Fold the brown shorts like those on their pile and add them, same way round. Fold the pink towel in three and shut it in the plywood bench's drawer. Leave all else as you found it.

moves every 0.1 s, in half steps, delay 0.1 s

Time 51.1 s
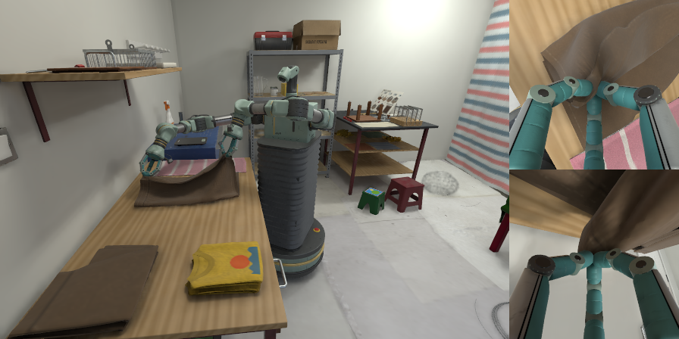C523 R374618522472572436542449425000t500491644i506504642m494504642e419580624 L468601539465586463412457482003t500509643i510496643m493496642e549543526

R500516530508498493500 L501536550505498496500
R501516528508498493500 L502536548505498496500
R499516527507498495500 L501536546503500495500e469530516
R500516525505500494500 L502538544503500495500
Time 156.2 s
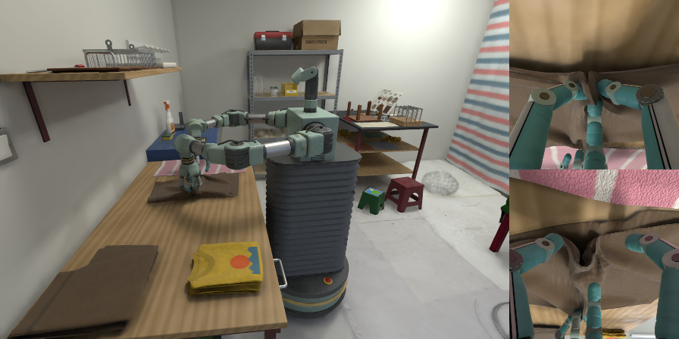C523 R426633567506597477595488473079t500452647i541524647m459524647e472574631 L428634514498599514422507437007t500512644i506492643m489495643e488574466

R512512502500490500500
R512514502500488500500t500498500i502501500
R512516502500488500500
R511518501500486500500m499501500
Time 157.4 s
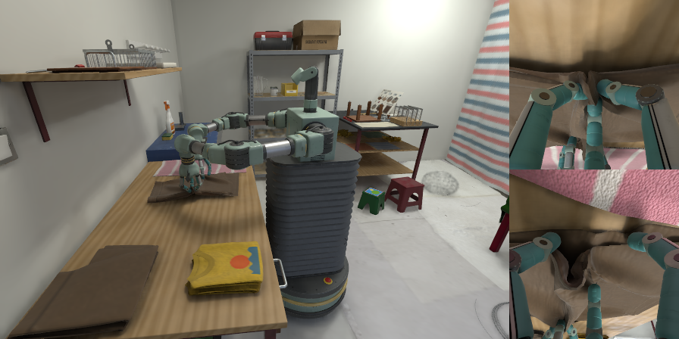C523 R428640566509597477598488484084t500450647i543525647m457525647e472577631 L428634514498599514422507437007t500512644i506492643m489495643e488574466

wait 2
R503498499
R503502499
R504506497
R504508497
R504508497
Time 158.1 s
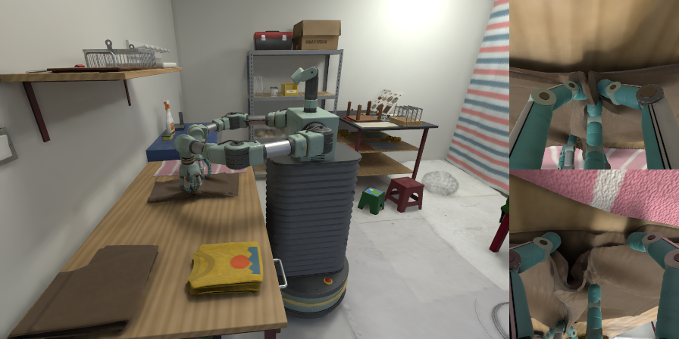C523 R428640566509597477598488484084t500450647i543525647m457525647e472578630 L428634514498599514422507437007t500512644i506492643m489495643e488574466

R504508497
hold
hold
hold
hold
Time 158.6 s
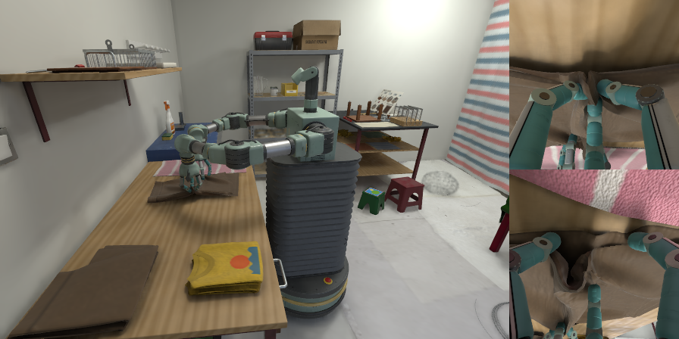C523 R428641566508597478598488484084t500450647i544525646m457525647e472578630 L428634514498599514422507437007t500512644i506492643m489495643e488574466

Rt500499500
hold
R505506498
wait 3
Rt500503500i496498500m504498500
R504506500t500509499i489494499m511493499
Rt500515498i482489497m518489497
R504506502t500514498
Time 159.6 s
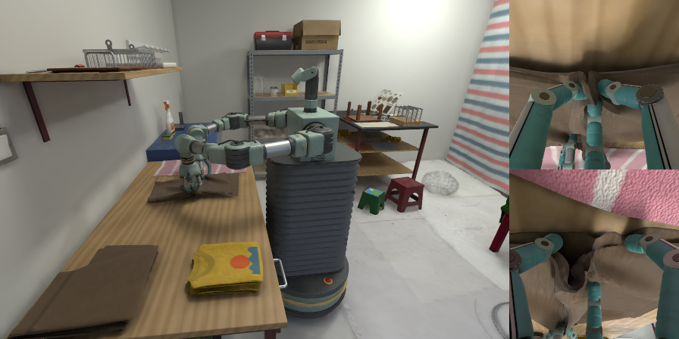C523 R428641566508597478598488484065t500457646i534520645m467519646e472578630 L428634514498599514422507437007t500512644i506492643m489495643e488574466

Rt500507499i492495498m508496498
Rt500498501i503502501m497502501
R504502502t500492502i511507503m489507502
Rt500490502i512507503m487507502
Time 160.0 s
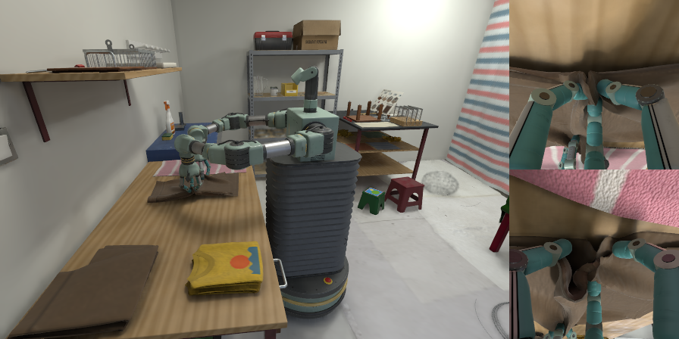C523 R429641566508597477598488484057t500462645i531518645m469518645e472579630 L428634514498599514422507437007t500512644i506492643m489495643e488574466

Rt500490502i510506502
Rt500491501i509505501
Rt500492501i509504501
Rt500493501
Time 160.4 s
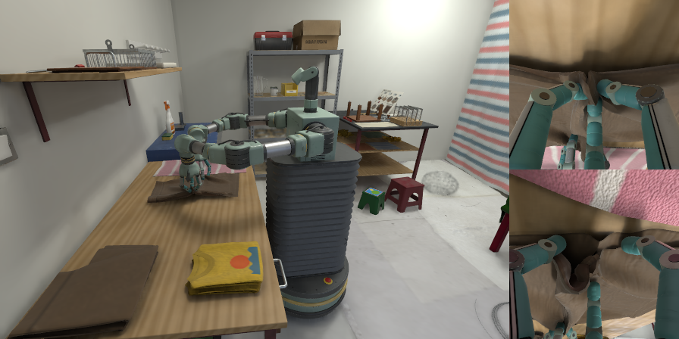C523 R428641566508597477598488484074t500455646i537523646m460522646e472578630 L428634514498599514422507437007t500512644i506492643m489495643e488574466

Rt500496501i506502501m501500500
R503508504t500502500i497497500m504498500
Rt500509499i490493499m511494499
Rt500514497i483489496m516491496
R504508502t500520496i478486493m522487493
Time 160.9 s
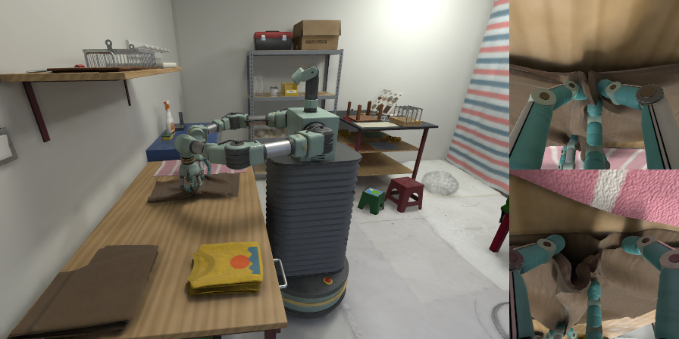C523 R428641566508597477598488484062t500459646i532520646m467519646e473579630 L428634514498599514422507437007t500512644i506492643m489495643e488574466

Rt500513498i486491496m513493496
R504504500t500506500i495497500m505497500
R504504500t500502502i501501503m499500503
Rt500500502i503502503m498501503
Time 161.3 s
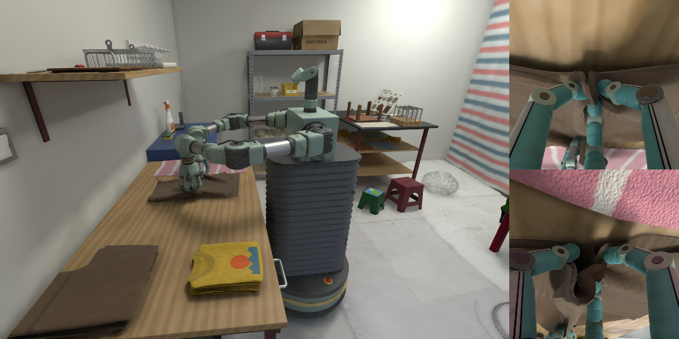C523 R428642566508597477598488484030t500473644i517510642m481511643e473579631 L428634514498599514422507437007t500512644i506492643m489495643e488574466

R504506500m498501502
R504508500
Rt500499501i502501502
Rt500498502i504502502m498501501
Rt500493502i509505502m493503501
Rt500488502i514508502m489506501
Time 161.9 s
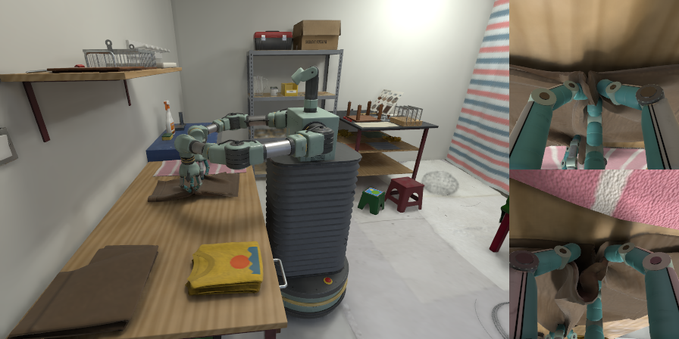C523 R428642566508597477598489484035t500474645i520512645m477514646e473579631 L428634514498599514422507437007t500512644i506492643m489495643e488574466

Rt500486502i515508502m489506501
R504508502t500486502i515508502
Rt500487501i514507501
Rt500488502i513506502
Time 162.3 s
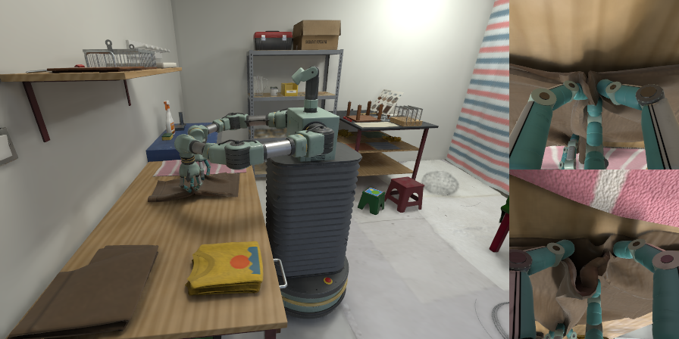C523 R428641566508597477598488484057t500464645i530519645m466519647e472579630 L428634514498599514422507437007t500512644i506492643m489495643e488574466

Rt500489502i512505502
R502510505t500500501i500498501m504497499
Rt500508499i491493498m511494497
R502510505t500514497i484489495m517490494
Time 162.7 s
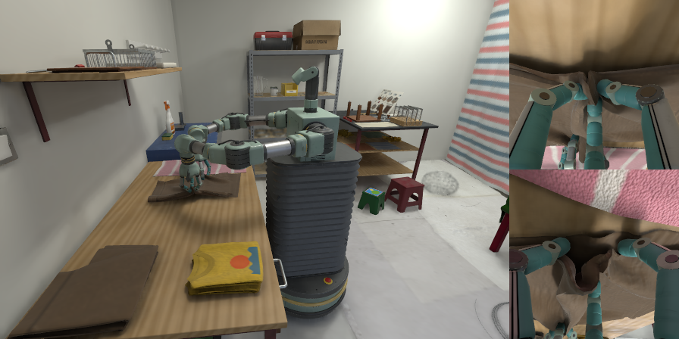C523 R428641566508597477598489484054t500464646i529518645m470517646e472579630 L428634514498599514422507437007t500512644i506492643m489495643e488574466

R504508505t500513497i486490495m515492495
Rt500507499i492494498m508496498
R505504503t500502501i499499501m501499501
Rt500500502i502501503m498501503
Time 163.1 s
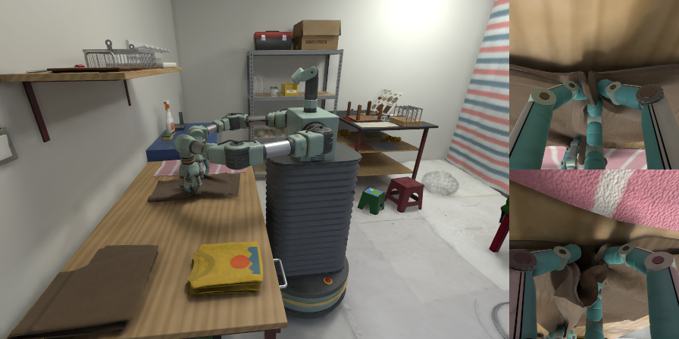C523 R428642566508597477598488484028t500475643i517510642m482511643e473579631 L428634514498599514422507437007t500512644i506492643m489495643e488574466

R504506502t500499502i503502503m497501502
R504508502m498501502
Ri503501502m498501501
Rt500498502m498501501
R505510503t500495502i506503502m496502501
Rt500492502i510505502m493504501
R505510503t500491502i510505502m493504501
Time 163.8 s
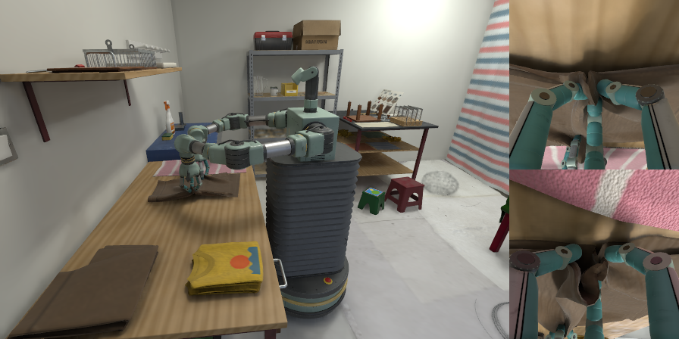C523 R428642566508597477598488484034t500475645i520512645m477514646e473579631 L428634514498599514422507437007t500512644i506492643m489495643e488574466

Rt500490502i511505502
R503508504t500490503i510505503
Rt500489503i511505503
Rt500489503i511504503
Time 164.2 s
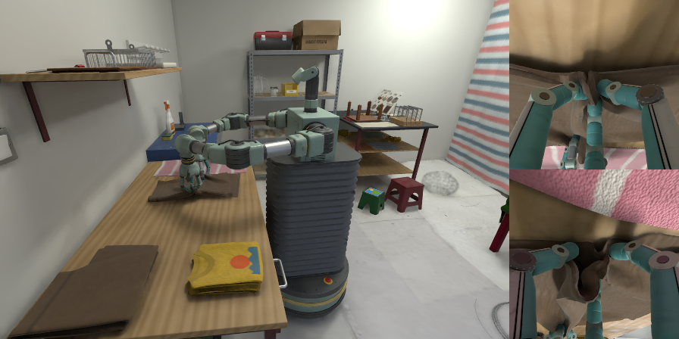C523 R428642566508597477598488484045t500471645i525515645m471517646e473579631 L428634514498599514422507437007t500512644i506492643m489495643e488574466

Rt500498501i502500501m502498500
Rt500504499i495496499m507496498
Rt500509498i489492497m513493496
R503510504t500511497i488491495m513492495
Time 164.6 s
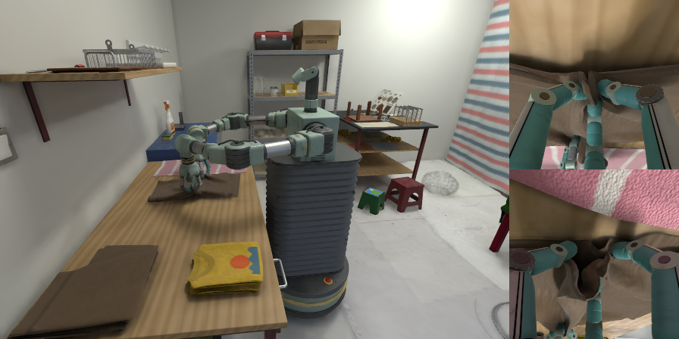C523 R428642567508597477598488484040t500472645i523515645m475514645e473579631 L428634514498599514422507437007t500512644i506492643m489495643e488574466

Rt500513496i485490493m515491493
R504506505t500507499i492495498m508495497
Rt500502501i499499501m503498500
Rt500498502i503501503m499501502
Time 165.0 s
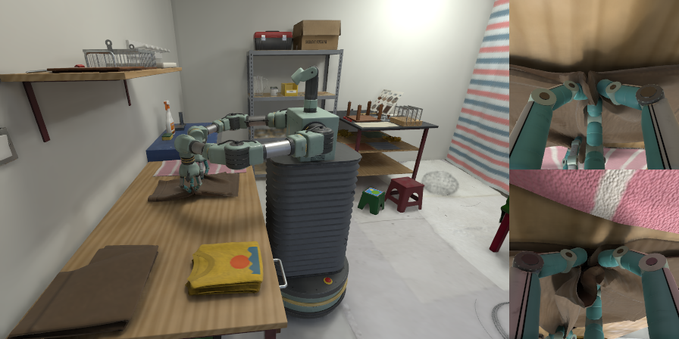C523 R428643567508597477598488484015t500483642i511507641m485508642e473579631 L428634514498599514422507437007t500512644i506492643m489495643e488574466

Rt500497502i504502503m499501502
Rt500497502i505502503m498502502
Rt500497503i505502503m498502502
Rt500496503i505502503
Rm499501501
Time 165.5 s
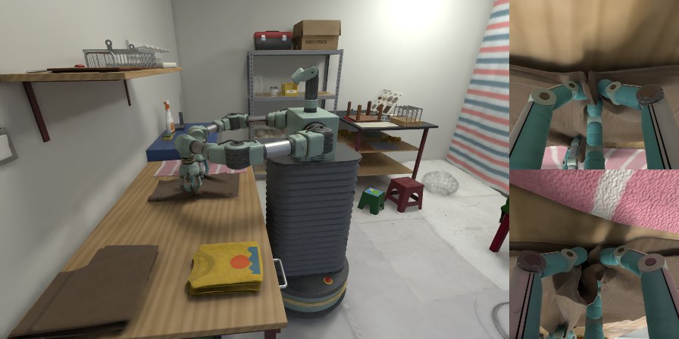C523 R428642567508597477598488484021t500482644i514509644m482511645e473579631 L428634514498599514422507437007t500512644i506492643m489495643e488574466

Rt500497502
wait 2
Rt500495502i505502502m499501501
R503508504t500498501i502500501m502499500
Rt500505498i493495497m510494495
Rt500511495i486491492m518489490
R503508504t500513494i485490491m518489489
Rt500516492i481489487m522488486
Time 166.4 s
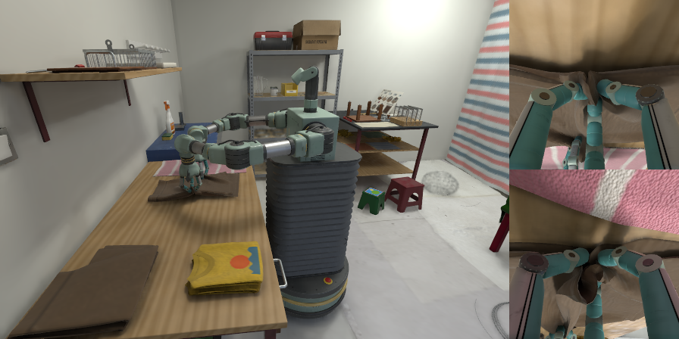C523 R428643567508597477598488484008t500488642i508505641m487507643e473579631 L428634514498599514422507437007t500512644i506492643m489495643e488574466

R503506504t500516491i481488486m523488484
Rt500515492i481488486
R501508503t500514492i482488487m522489486
R501508503502500501500t500513493i483488488m521490487
Rt500512494i484489489m520491488
Rt500515492i481487486m523489485
Rt500516491i480487485m524488484
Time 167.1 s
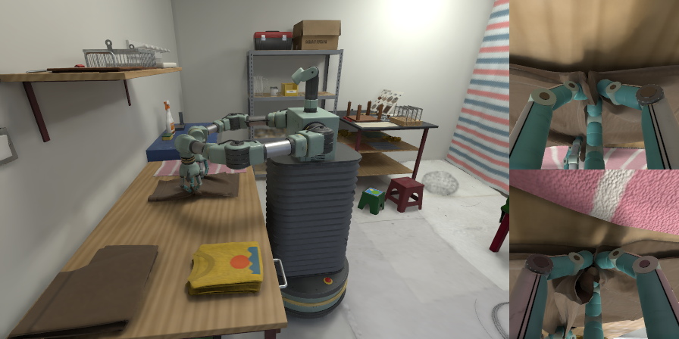C523 R428643567508597477598488485005t500491643i507506642m488505643e473579631 L428634514498599514422507437007t500512644i506492643m489495643e488574466

R500508504t500516490i479486484m524488483
hold
hold
R502510505
R502508505
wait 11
R500504504
R501500503 L501496498
R501494503
R502490501m525488483 L503494499
R502484501 L503492499
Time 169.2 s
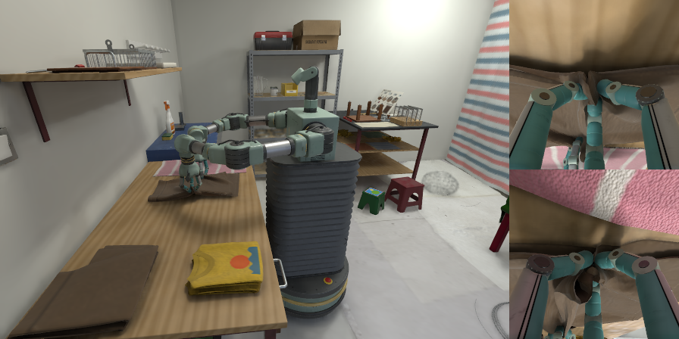C523 R428642567508597477598488485004t500491643i507506642m489504643e473579631 L428634514498599514422507437007t500512644i506492643m489495643e488574466

R502480501
R499476502t500517490 L503490499
R499472502 L504490500
R497472501i479486483 L504488502
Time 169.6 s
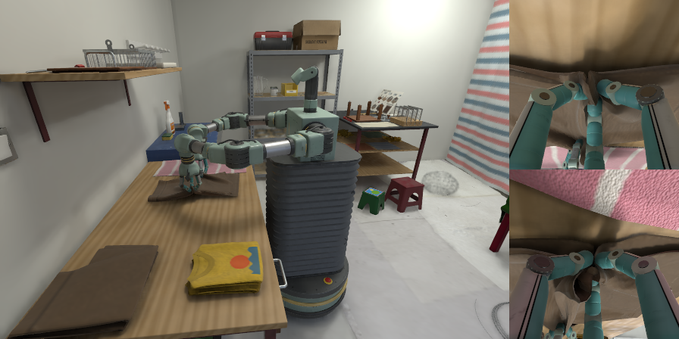C523 R428639567508597477598488484004t500491643i507506642m489504643e473577631 L428633514498599514422507437007t500512644i506492643m489495643e488573466

R498470499m525488482 L504488502
R496472498 L504486502
R496472498 L504486502
R496472500 L504486502
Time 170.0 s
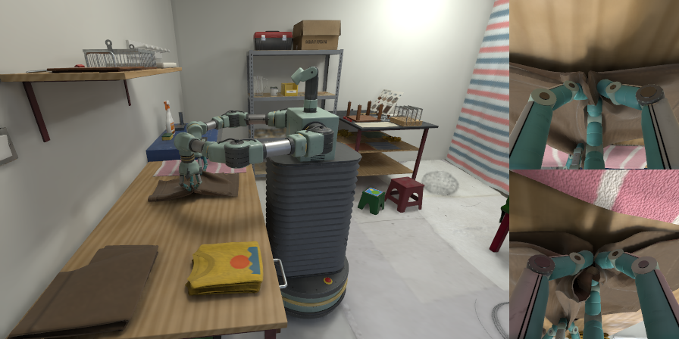C523 R427635567508597477598488484004t500491643i507506642m489504643e472575630 L428631514498599514422507437007t500512644i506492643m489495643e488572466

R496474500 L504486502
R496476500 L504486502
R496478498 L504486502
R496480500 L504486500
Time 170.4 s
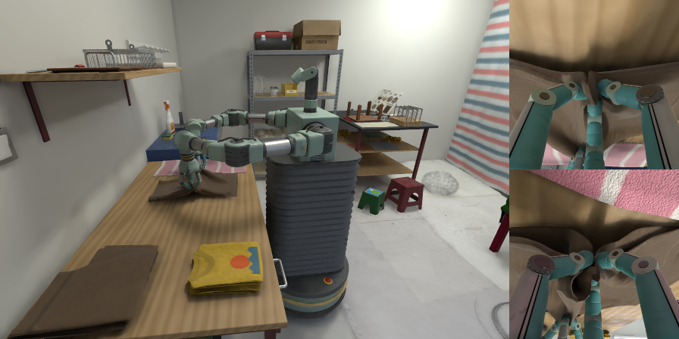C523 R426632567508597478598488484004t500491643i507506642m489504643e472572630 L428630514498599514422507437007t500513644i506492643m489495643e488571466

R496482500 L504488500
L504490500
R500490500
hold
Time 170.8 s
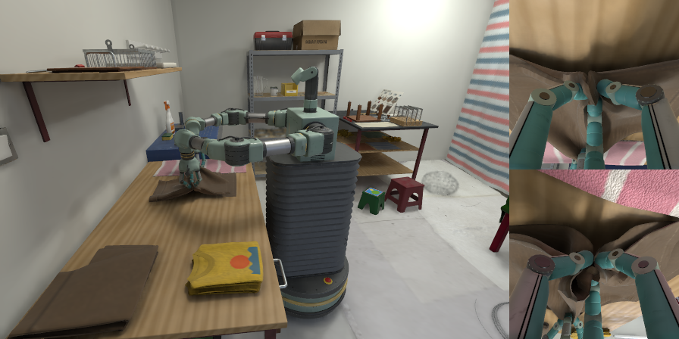C523 R425630567508597478598488484004t500491643i507506642m489504643e472571629 L428629514498599514422507437007t500513644i506492643m489495643e488570466

hold
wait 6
R504488502501502503500 L503488499499500502500
R504478502500504504500 L503478499498502504500
R504468502502506505500 L503470499499502506500
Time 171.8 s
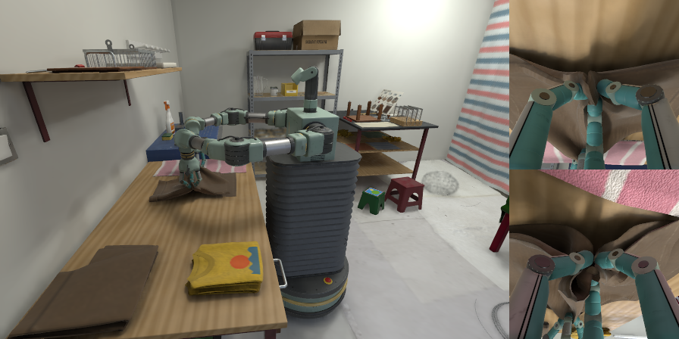C523 R425629567508597478598488484004t500491643i507506642m489504643e472570629 L428628514498599514422507437007t500513644i506492643m489495643e488570466

R502464501502508505500 L504466497499502506500
R502462501503508508500 L504464497499502506500
R502460501503508508500t500518489 L504464497499502506500
R502460501503508508500i478486483 L503462499499502506500
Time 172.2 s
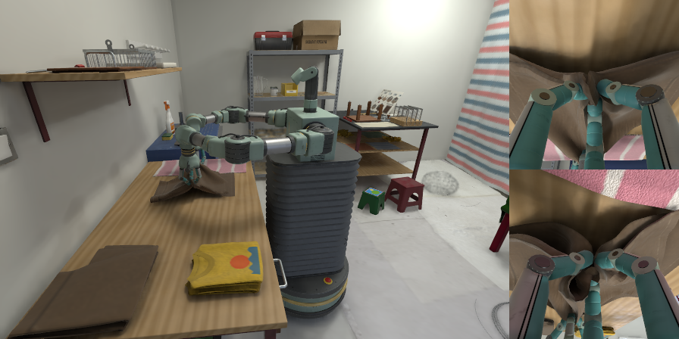C523 R425624567504598478598492480004t500491643i507506642m489504643e472567631 L428623514495599513421504438007t500513644i506492643m489495643e489567465

R500456500503508508500 L503460499498502508500
R500456500503510508500i478485483 L503458499498502508500
R499454502502510510500 L504456497498502508500
R499452502502510510500 L503454499498502508500
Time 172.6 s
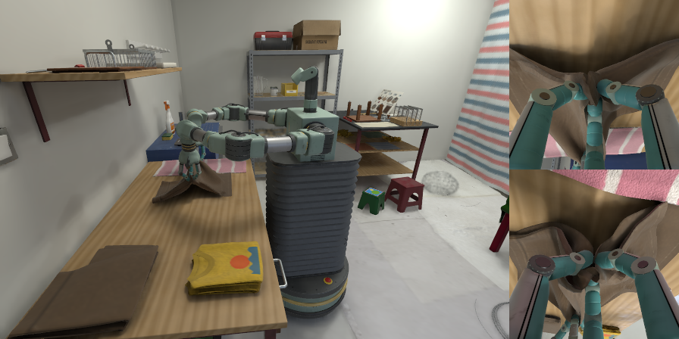C523 R424618567498598480597496475004t500491644i506506643m489504644e473564632 L428618514491599512421500439007t500513644i506492643m489495643e490564463

R499448502502510510500 L503452499497502510500
R500446500503510511500 L501450498497502510500
R500444500502510514500 L501448498498502512500
R500442500501506516500 L501442498498502517500
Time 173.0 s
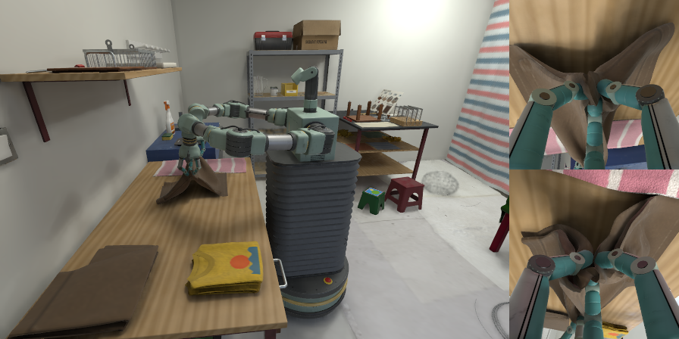C523 R423611567492598481595502470004t500490644i507505643m489503644e474559633 L428611514486598511420496440007t500513644i506492643m489495643e491559462

R500440500499504520500 L501440498497500519500
R497438501500502522500 L501438498497500523500
R497436501499500524500 L498436499497500523500
R496436500498500526500 L496436498498500526500
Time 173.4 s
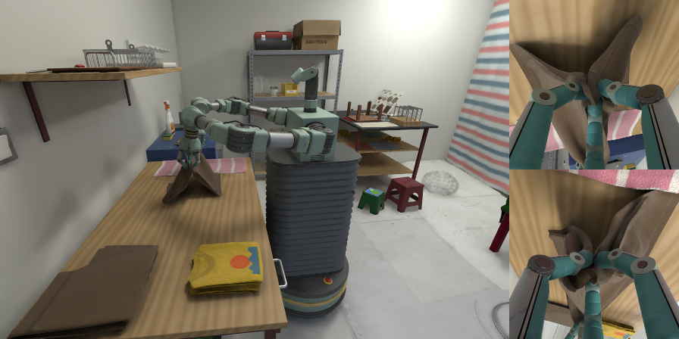C523 R423602567481596481594512468004t500490644i507505643m489503644e475554635 L427602514476597510421487440007t500513644i506492643m489495643e493555460

R496436500498500526500 L495436497498500526500
R496440500498500526500 L495440497498500526500
R496442500498500526500 L495442497498500526500
R495446502496500525500 L495446497499500524500
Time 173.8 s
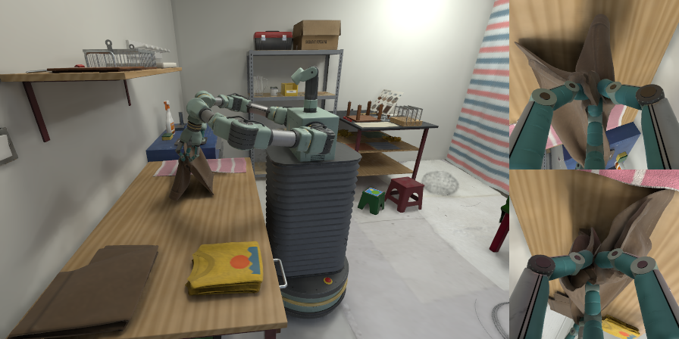C523 R421593567468593480592524468004t500490644i506505643m489503644e477550638 L425593513463593509424475440007t500513644i505492643m489495643e495551457

R493450501497500523500 L495450497499500524500
R493454501499500524500 L494452499499500524500
R492456498499500524500 L494456499497500523500
R494460499499502524500 L494460499497500523500
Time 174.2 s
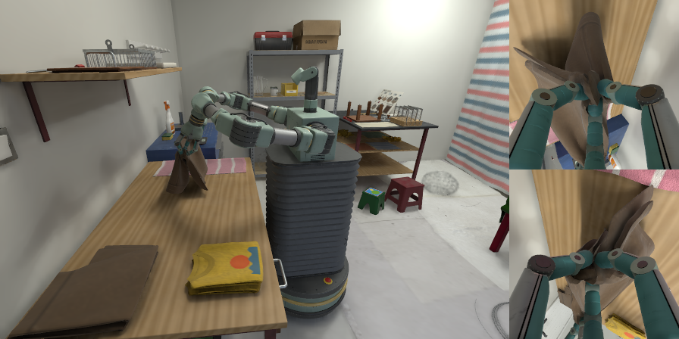C523 R419586567457588479588536468004t500490644i506505643m489503644e479548640 L424585513452587508427465441007t500513644i505492643m489496643e497549455

R494462499497500523500 L492462498497500523500
R491464500498500521500 L492464498497500523500
R491466500498500521500 L492466498498500521500
R491470500499500520500 L492470498499500520500
